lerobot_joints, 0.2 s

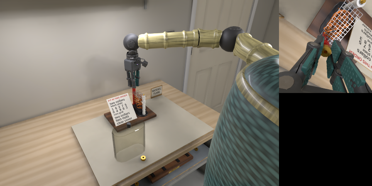R joints 99 14 84 83 -81 -87 -145, 795 113 188, 0 0 -100, -53 85 0, 17. Torso joints 677. Base. Camera -105 398 648, 82 -29 -49, -34 -94 -2
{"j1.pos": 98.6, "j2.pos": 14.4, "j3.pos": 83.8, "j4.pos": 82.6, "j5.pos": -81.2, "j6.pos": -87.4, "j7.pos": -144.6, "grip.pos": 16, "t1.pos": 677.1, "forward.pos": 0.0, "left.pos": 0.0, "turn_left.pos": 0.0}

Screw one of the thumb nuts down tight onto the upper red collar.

{"j1.pos": 98.4, "j2.pos": 14.4, "j3.pos": 83.5, "j4.pos": 82.8, "j5.pos": -81.5, "j6.pos": -86.8, "j7.pos": -144.4, "grip.pos": 12, "t1.pos": 677.1, "forward.pos": -0.1, "left.pos": 0.0, "turn_left.pos": 0.0}
